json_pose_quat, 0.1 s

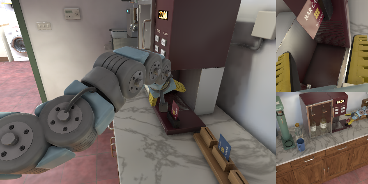R 733 -54 127, 64 28 -72, -74 49 -47, 92. Base. Camera 306 -429 433, 54 71 -46, 80 -60 0
{"arm": {"position": [0.733, -0.054, 0.127], "rotation": [0.371, -0.502, 0.779, -0.062], "gripper": 0.092}, "base": [0.000, 0.000, 0.000]}

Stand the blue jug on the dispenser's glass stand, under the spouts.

{"arm": {"position": [0.724, -0.045, 0.127], "rotation": [0.428, -0.456, 0.773, -0.106]}}
